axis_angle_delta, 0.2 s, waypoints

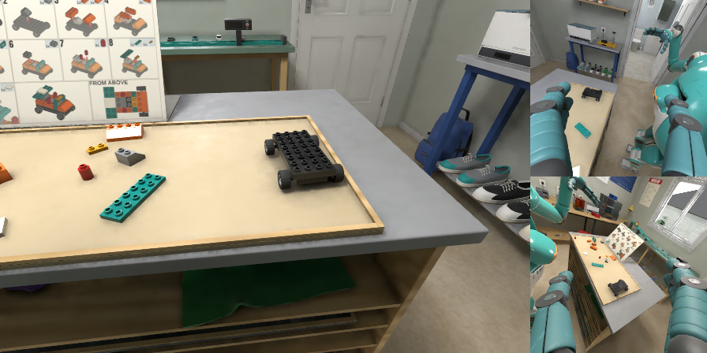R 290 -243 407, 45 86 -23, 84 -33 43, 126, tips 0 -75 146, 12 74 147, -12 74 147. L 297 271 424, 32 -89 -33, -92 -37 12, 126, tips 0 75 145, 12 -74 147, -12 -74 147. Base. Head 5 35. Camera 195 7 239, 81 7 -58, 9 -100 0

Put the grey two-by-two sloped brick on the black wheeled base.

right position: -0.1 0.2 -0.1; rotation: -0.05 -0.56 -0.83 0.2
left position: -0.1 0.1 0.0; rotation: -0.59 0.28 0.76 0.3
base: 0.6 -1.4 0.5
